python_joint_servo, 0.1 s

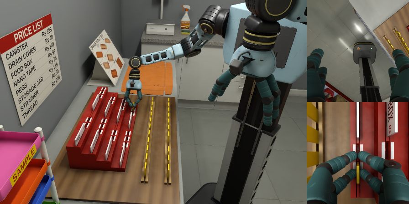R joints -38 34 39 89 72 -73 11, 259 -528 78, 30 25 -92, 65 -76 0, 0, tips 19 -8 130, 19 8 130, -19 10 131, -19 -9 131. L joints 118 24 -104 70 -65 97 -46, 539 134 492, 0 0 -100, 0 -100 0, 112, tips 19 66 131, 19 -66 131, -19 -66 131, -19 66 131. Torso joints 906. Base. Camera 1027 304 774, -64 -57 -51, -68 73 4
right.servo_j([-0.657, 0.600, 0.688, 1.559, 1.249, -1.272, 0.195])
right.gripper.move(0.000)
right.move_thumb(0.019, -0.008, 0.130)
right.move_index(0.019, 0.008, 0.130)
right.move_middle(-0.019, 0.010, 0.131)
right.move_ring(-0.019, -0.009, 0.131)
left.servo_j([2.064, 0.425, -1.811, 1.219, -1.143, 1.702, -0.804])
left.gripper.move(0.112)
left.move_thumb(0.019, 0.066, 0.131)
left.move_index(0.019, -0.066, 0.131)
left.move_middle(-0.019, -0.066, 0.131)
left.move_ring(-0.019, 0.066, 0.131)
torso.move(0.906)
base.move(0.000, 0.000, 0.000)

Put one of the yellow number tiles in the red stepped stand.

right.servo_j([-0.680, 0.600, 0.715, 1.600, 1.255, -1.292, 0.216])
right.gripper.move(0.016)
right.move_thumb(0.019, -0.016, 0.131)
right.move_index(0.019, 0.016, 0.131)
right.move_middle(-0.019, 0.016, 0.131)
right.move_ring(-0.019, -0.016, 0.131)
left.servo_j([2.065, 0.426, -1.811, 1.220, -1.143, 1.702, -0.803])
